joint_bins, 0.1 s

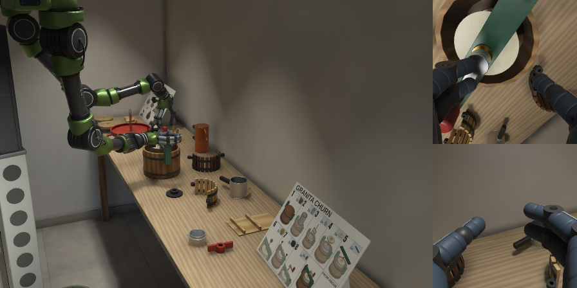R joints -33 5 68 -122 -31 -145, 636 -70 1055, 84 -54 1, -54 -84 0, 40, tips 0 -29 146, 12 28 146, -12 28 146. L joints -11 29 73 -17 -66 -153, 699 127 1059, 0 0 -100, 97 23 0, 59, tips 0 39 146, 12 -38 146, -12 -37 147. Torso joints 816. Base. Camera -483 -1741 1753, 59 73 -34, 78 -63 2

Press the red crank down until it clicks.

132 130 126 127 128 129 81 128 128 128 128 128 128 128 128 128 128 128 128 128 128 128 120 128 128 128 128 128 128 128 128 128 128 128 128 128
